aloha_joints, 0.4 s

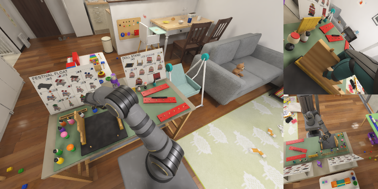R joints -28 41 1 89 -33 75 137, 464 112 94, -2 -1 -100, -5 -100 1, 8, tips 13 28 105, 18 48 106, 4 49 105. Torso joints 508. Base. Camera 11 126 729, 60 -28 -74, -42 -91 0
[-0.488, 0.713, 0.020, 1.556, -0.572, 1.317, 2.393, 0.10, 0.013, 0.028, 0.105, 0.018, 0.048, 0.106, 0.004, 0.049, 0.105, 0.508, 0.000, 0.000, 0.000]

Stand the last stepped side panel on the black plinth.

[-0.488, 0.712, 0.020, 1.559, -0.572, 1.316, 2.393, 0.17, 0.013, 0.024, 0.105, 0.018, 0.052, 0.106, 0.004, 0.052, 0.106, 0.508, 0.000, 0.000, 0.000]
